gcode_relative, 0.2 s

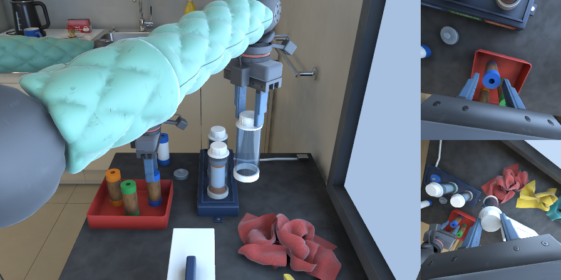R 887 -21 1104, 0 0 -100, 60 -80 0, 41. L 664 118 889, 0 0 -100, -9 -100 0, 52. Camera 743 -679 1416, 8 87 -48, 100 -9 0

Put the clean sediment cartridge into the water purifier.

T1 G91 G1 X0.0 Y0.0 Z0.0 A0.0 B0.0 C0.0 S30.9
T2 G91 G1 X1.2 Y13.0 Z18.3
